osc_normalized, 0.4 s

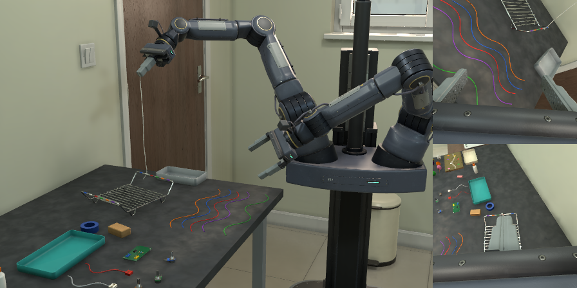R 244 -705 416, 74 -36 -56, -43 -90 0, 0. L 307 -307 152, 4 -81 -58, -77 -40 50, 110. Camera 1938 -66 677, -94 -21 -27, -22 98 -1

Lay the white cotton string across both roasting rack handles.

[0.028, -0.009, -0.056, 0.000, 0.000, 0.000, 1.00, 0.000, 0.000, 0.000, 0.000, 0.000, 0.000, -1.00]
